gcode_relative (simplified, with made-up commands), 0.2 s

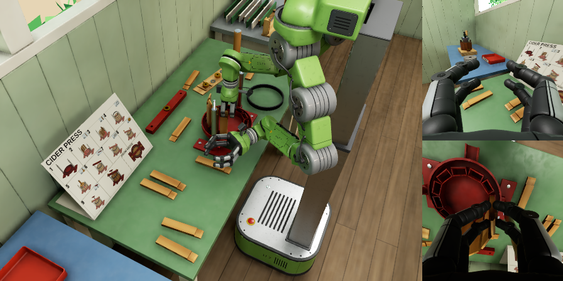R 319 96 197, -1 2 -100, -27 96 2, 1, tips 18 -9 146, 18 8 146, -18 11 146, -18 -11 146. L 251 377 256, 49 87 0, 87 -49 1, 43, tips 18 29 146, 18 -29 147, -18 -29 146, -18 29 146. Base. Camera -126 1119 1228, 31 -61 -73, -89 -46 0

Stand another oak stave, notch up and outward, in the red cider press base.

T1 G91 G1 X0.8 Y-0.8 Z5.4 A0.0 B0.0 C0.0 S20.5
T1 M100 (thumb) 0.0 -4.9 0.2
T1 M100 (index) 0.0 3.7 0.4
T1 M100 (middle) 0.0 4.9 0.3
T1 M100 (ring) 0.0 -4.9 0.3
T2 G91 G1 X0.0 Y0.0 Z0.0 A0.0 B0.0 C0.0 S42.8
